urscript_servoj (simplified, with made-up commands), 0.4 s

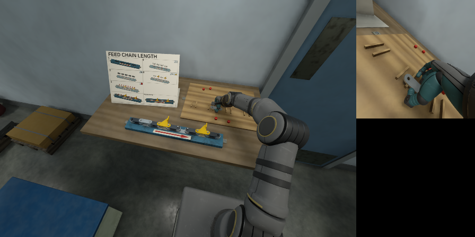R joints 13 51 25 77 -16 17 8, 653 96 878, 1 18 -98, 99 12 3, 20, tips 14 16 91, 14 62 92, 5 36 62. Torso joints 536. Base. Head 13 50. Camera 15 176 1504, 62 14 -77, 23 -97 0
servoj([0.2187, 0.8818, 0.4407, 1.3507, -0.2847, 0.3032, 0.1342])
rq_move(190)
set_thumb([0.014, 0.016, 0.091])
set_index([0.014, 0.062, 0.092])
set_middle([0.005, 0.036, 0.062])
set_torso([0.536])
set_base([0.000, 0.000, 0.0000])
set_head([0.2287, 0.8772])

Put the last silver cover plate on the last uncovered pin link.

servoj([0.2137, 0.8939, 0.4345, 1.3495, -0.2867, 0.2916, 0.1346])
